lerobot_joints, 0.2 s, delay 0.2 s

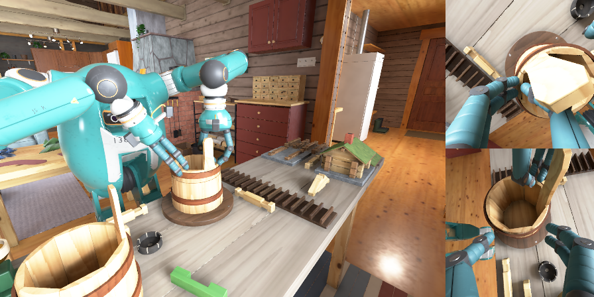R joints 70 45 -44 107 90 -80 76, 427 -13 162, -1 53 -85, 99 -8 -6, 85, tips 0 -52 145, 12 51 146, -12 50 147. L joints 105 51 -89 96 -77 79 -69, 472 108 147, 1 0 -100, -70 -72 -1, 2, tips 0 10 144, 12 -9 145, -12 -9 145. Torso joints 481. Base. Camera 888 -268 364, -68 66 -31, 70 72 -1
{"right_j1.pos": 69.7, "right_j2.pos": 45.3, "right_j3.pos": -44.2, "right_j4.pos": 107.4, "right_j5.pos": 90.5, "right_j6.pos": -79.5, "right_j7.pos": 75.9, "right_grip.pos": 67, "right_thumb_x.pos": 0.0, "right_thumb_y.pos": -51.6, "right_thumb_z.pos": 145.4, "right_index_x.pos": 11.5, "right_index_y.pos": 50.7, "right_index_z.pos": 146.5, "right_middle_x.pos": -11.5, "right_middle_y.pos": 50.4, "right_middle_z.pos": 146.6, "left_j1.pos": 104.8, "left_j2.pos": 50.7, "left_j3.pos": -88.8, "left_j4.pos": 95.9, "left_j5.pos": -77.3, "left_j6.pos": 78.8, "left_j7.pos": -69.2, "left_grip.pos": 2, "left_thumb_x.pos": 0.0, "left_thumb_y.pos": 10.2, "left_thumb_z.pos": 144.0, "left_index_x.pos": 11.5, "left_index_y.pos": -8.7, "left_index_z.pos": 144.7, "left_middle_x.pos": -11.5, "left_middle_y.pos": -9.4, "left_middle_z.pos": 145.1, "t1.pos": 481.3, "forward.pos": 0.0, "left.pos": 0.0, "turn_left.pos": 0.0}

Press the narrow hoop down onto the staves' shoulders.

{"right_j1.pos": 70.0, "right_j2.pos": 45.3, "right_j3.pos": -44.1, "right_j4.pos": 107.4, "right_j5.pos": 90.5, "right_j6.pos": -79.6, "right_j7.pos": 76.0, "right_grip.pos": 68, "right_thumb_x.pos": 0.0, "right_thumb_y.pos": -51.8, "right_thumb_z.pos": 145.4, "right_index_x.pos": 11.5, "right_index_y.pos": 49.9, "right_index_z.pos": 146.6, "right_middle_x.pos": -11.5, "right_middle_y.pos": 50.5, "right_middle_z.pos": 146.6, "left_j1.pos": 103.9, "left_j2.pos": 50.5, "left_j3.pos": -89.1, "left_j4.pos": 95.6, "left_j5.pos": -77.7, "left_j6.pos": 78.1, "left_j7.pos": -69.6, "left_grip.pos": 0, "left_thumb_x.pos": 0.0, "left_thumb_y.pos": 7.5, "left_thumb_z.pos": 143.2, "left_index_x.pos": 11.5, "left_index_y.pos": -8.1, "left_index_z.pos": 145.1, "left_middle_x.pos": -11.5, "left_middle_y.pos": -8.6, "left_middle_z.pos": 145.2, "t1.pos": 480.3, "forward.pos": 0.1, "left.pos": -0.2, "turn_left.pos": 0.0}
